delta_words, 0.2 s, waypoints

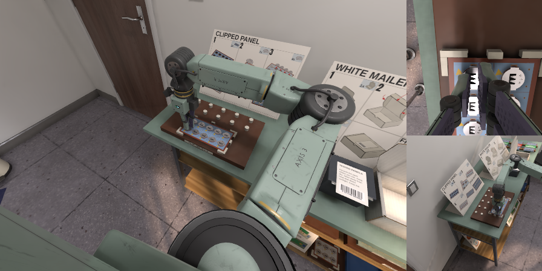R -62 457 441, 0 100 1, 50 -1 87, 8. Base. Camera 516, 0 77 64, 100 0 0

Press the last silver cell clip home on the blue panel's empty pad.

R right 5 up 25 near 8 tipaway 6 open 40 B500500500
